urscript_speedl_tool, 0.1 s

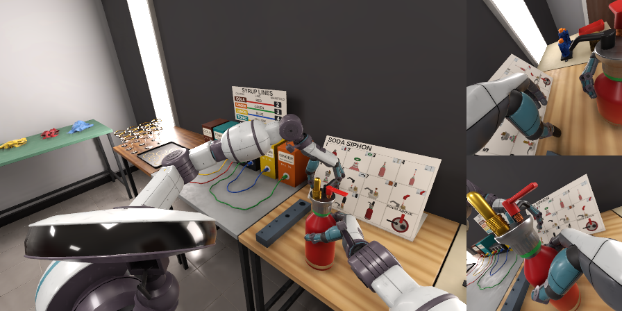R 214 588 626, -57 50 65, 75 0 66, 85, tips 21 5 153, 30 109 154, 6 111 154. L 277 539 797, 0 100 -1, -97 1 23, 47, tips 21 -24 154, 29 -91 155, 6 -92 155. Base. Camera 1577, -5 43 90, 99 11 0

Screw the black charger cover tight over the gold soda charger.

speedl(in_tool([0.000, 0.000, 0.000, 0.00, 0.00, 0.00]), a=5) # right
rq_move(104) # right
set_thumb([0.000, 0.000, 0.000]) # right
set_index([0.000, 0.000, 0.000]) # right
set_middle([0.000, 0.000, 0.000]) # right
speedl(in_tool([-0.096, -0.008, 0.146, -0.01, 0.01, 0.51]), a=5) # left
rq_move(155) # left
set_thumb([0.000, 0.000, 0.000]) # left
set_index([0.000, 0.000, 0.000]) # left
set_middle([0.000, 0.000, 0.000]) # left
set_base([0.000, 0.000, 0.00])
